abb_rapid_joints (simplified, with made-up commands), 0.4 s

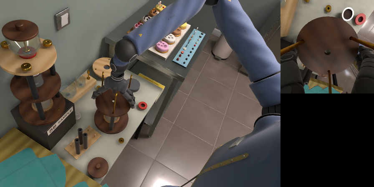R joints 115 17 -121 108 -61 16 -36, 702 3 923, 0 0 -100, -82 -57 0, 152, tips 0 -102 171, 15 102 171, -15 102 171. Torso joints 649. Camera 298 517 1816, 29 -56 -77, -75 -64 18
MoveAbsJ [115.1,16.6,-120.6,108.4,-61.1,15.6,-35.6], v10, fine, tool0;
g_MoveTo 152.3;
Set_thumb [0.0,-101.7,170.6];
Set_index [15.2,102.0,171.1];
Set_middle [-15.2,101.9,170.9];
Set_torso [649.0];

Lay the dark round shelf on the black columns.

MoveAbsJ [114.4,16.6,-120.8,108.3,-60.8,14.8,-35.7], v20, fine, tool0;
Set_thumb [0.0,-83.0,178.8];
Set_index [15.2,87.3,177.6];
Set_middle [-15.2,85.7,177.7];
